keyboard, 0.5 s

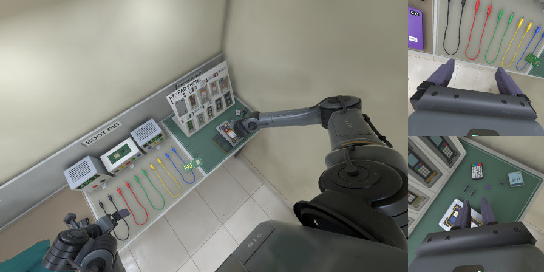R 205 824 459, 9 79 60, 99 -1 -14, 26. L -342 663 -70, 0 99 16, 71 -11 70, 94. Base. Head -40 66. Camera 890, 0 91 41, 100 0 0

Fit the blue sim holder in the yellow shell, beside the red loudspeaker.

R> d18 f14 s1 e10 j1
